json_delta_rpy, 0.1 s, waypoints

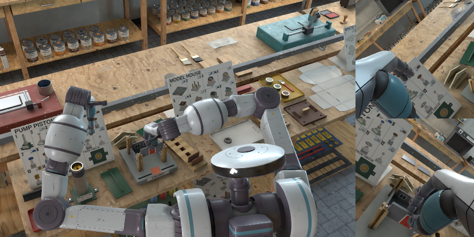R 598 275 173, 10 3 -100, 94 32 10, 1, tips 22 48 153, 34 69 154, 9 69 154. L 661 541 304, 0 0 -100, -100 0 0, 119, tips 22 14 152, 30 -130 154, 6 -130 154. Camera -663 388 1449, 74 -14 -66, -16 -99 3

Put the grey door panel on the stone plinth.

{"right": {"position": {"x": 1.4, "y": -0.7, "z": -67.6}, "rotation": {"roll": 0.1, "pitch": -0.1, "yaw": 0.5}, "grip": 0.00, "thumb": {"thumb_x": 0.6, "thumb_y": 12.5, "thumb_z": -4.3}, "index": {"index_x": -1.1, "index_y": -5.6, "index_z": -2.5}, "middle": {"middle_x": -1.1, "middle_y": -5.1, "middle_z": -2.2}}, "left": {"position": {"x": 0.4, "y": -0.2, "z": -0.3}}}
